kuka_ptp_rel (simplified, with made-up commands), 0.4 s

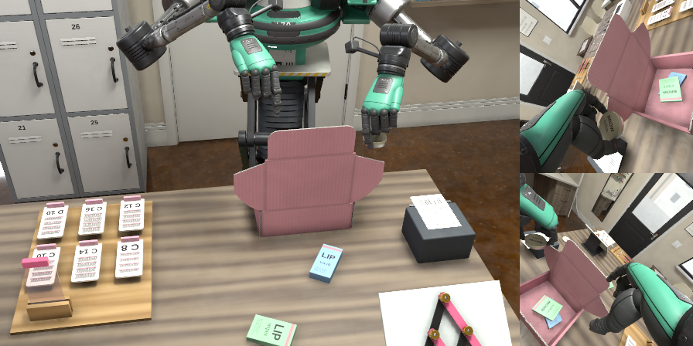R joints 76 30 -49 101 58 -84 28, 545 -41 320, 10 10 -99, 87 47 13, 53, tips 15 1 125, 15 94 126, 6 43 74, -10 40 66, -21 39 60. L joints 54 45 -33 109 54 -86 8, 535 201 226, 8 12 -99, -88 48 -1, 31, tips 15 -14 124, 15 -75 125, 6 -45 62, -10 -43 56, -22 -42 51. Torso joints 309. Base. Camera 1628 -25 937, -80 -2 -60, -3 100 0

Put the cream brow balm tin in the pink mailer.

R: PTP_REL {A1 4.41, A2 -5.62, A3 -2.13, A4 -13.81, A5 -3.33, A6 4.30, A7 -9.11}
R: GRIP(53.0)
L: PTP_REL {A1 -2.08, A2 -8.21, A3 -9.15, A4 6.47, A5 -15.55, A6 -5.27, A7 19.29}
L: GRIP(15.4)
